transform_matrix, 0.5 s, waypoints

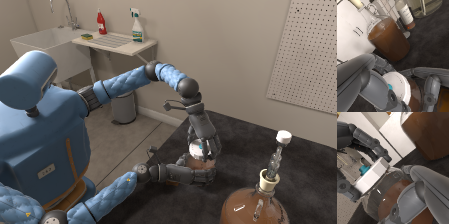R 681 264 76, 23 96 -17, 97 -23 0, 96, tips 17 -6 123, 30 115 116, 6 114 121, -19 116 116. L 684 252 153, 0 0 -100, -89 46 0, 77, tips 22 1 124, 27 -89 126, 6 -95 124, -17 -91 121. Camera 901 -296 722, -44 69 -57, 85 52 -2
right matrix: 0.042 0.973 0.227 0.681 0.165 -0.230 0.959 0.264 0.985 -0.003 -0.170 0.076; gripper: 0.096; thumb: 0.017 -0.006 0.123; index: 0.030 0.115 0.116; middle: 0.006 0.114 0.121; ring: -0.019 0.116 0.116
left matrix: -0.462 -0.887 -0.002 0.684 -0.887 0.462 0.001 0.252 0.000 0.002 -1.000 0.153; gripper: 0.077; thumb: 0.022 0.001 0.124; index: 0.027 -0.089 0.126; middle: 0.006 -0.095 0.124; ring: -0.017 -0.091 0.121

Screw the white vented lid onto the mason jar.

right matrix: 0.052 0.977 0.206 0.681 0.161 -0.212 0.964 0.265 0.986 -0.017 -0.168 0.073; gripper: 0.089; thumb: 0.017 0.020 0.124; index: 0.031 0.104 0.121; middle: 0.006 0.098 0.124; ring: -0.019 0.111 0.118
left matrix: -0.557 -0.831 -0.003 0.685 -0.831 0.557 0.000 0.250 0.002 0.003 -1.000 0.145; gripper: 0.061; thumb: 0.012 -0.035 0.122; index: 0.028 -0.078 0.126; middle: 0.006 -0.083 0.124; ring: -0.017 -0.085 0.121
